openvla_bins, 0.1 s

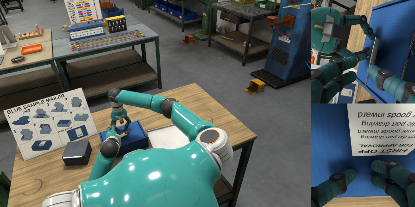R -192 147 1212, 5 80 60, -92 28 -29, 20, tips 0 -19 144, 12 19 146, -12 18 145. L -200 153 1075, -8 -12 99, 43 89 14, 14, tips 0 15 144, 12 -16 146, -12 -16 146. Base. Camera 1739, -7 -80 -59

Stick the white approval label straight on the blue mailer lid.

128 128 128 128 128 128 50 128 128 128 128 129 128 128 129 128 112 128 120 128 128 129 26 128 128 128 128 128 128 128 128 128 128 128 128
